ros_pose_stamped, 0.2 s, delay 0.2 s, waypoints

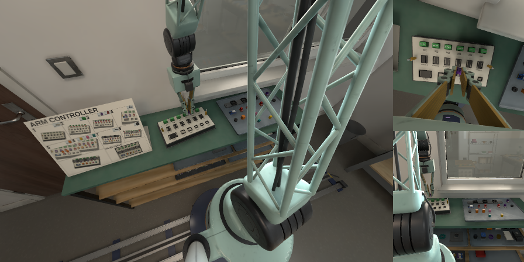R 552 70 971, 0 -4 -100, 12 -99 4, 13. Base. Camera 49 187 1495, 55 -18 -82, -31 -95 0
pose: {position: {x: 0.5524, y: 0.0700, z: 0.9705}, orientation: {x: 0.998, y: 0.060, z: 0.001, w: 0.018}}
gripper: {position: 0.0126}
base: {forward: 0.0000, left: 0.0000, turn_left: 0.000}

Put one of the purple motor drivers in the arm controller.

pose: {position: {x: 0.5456, y: 0.1820, z: 0.9453}, orientation: {x: 0.998, y: 0.069, z: -0.001, w: -0.001}}
gripper: {position: 0.0069}
base: {forward: 0.0000, left: -0.0004, turn_left: 0.000}
